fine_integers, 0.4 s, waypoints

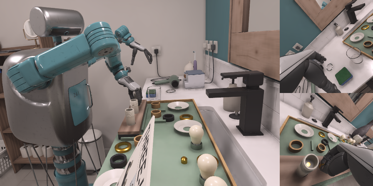R 424 -6 74, 4 5 -100, 76 -65 -1, 4, tips 15 36 124, 24 55 125, 6 56 125. L 426 333 226, 0 0 -100, -100 0 0, 96, tips 15 12 123, 21 -106 124, 4 -106 125. Base. Camera 567 -836 368, -14 95 -28, 99 11 -9
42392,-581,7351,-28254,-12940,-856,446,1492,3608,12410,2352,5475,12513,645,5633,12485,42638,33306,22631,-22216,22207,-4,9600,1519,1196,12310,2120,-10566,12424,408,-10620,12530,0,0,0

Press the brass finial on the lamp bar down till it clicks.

42381,-591,10456,-28238,-12950,-715,798,1493,3498,12400,2374,5627,12505,649,5790,12496,42777,33320,22623,-22220,22212,3,9600,1519,1196,12310,2120,-10566,12424,408,-10620,12530,0,0,0
